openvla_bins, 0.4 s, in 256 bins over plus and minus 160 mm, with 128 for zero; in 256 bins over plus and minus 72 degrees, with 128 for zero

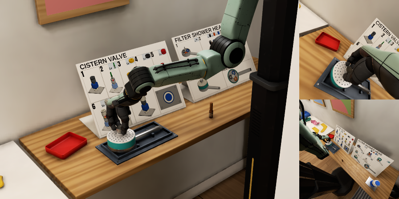R -107 103 1572, 4 88 47, -60 -35 72, 27, tips 20 34 148, 31 80 150, 8 79 149, -13 51 68. Base. Camera 908, -4 -89 -46

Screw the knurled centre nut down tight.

127 128 128 126 81 103 62 128 128 128 128 128 128 128 128 128 128 127 130 128 128 128
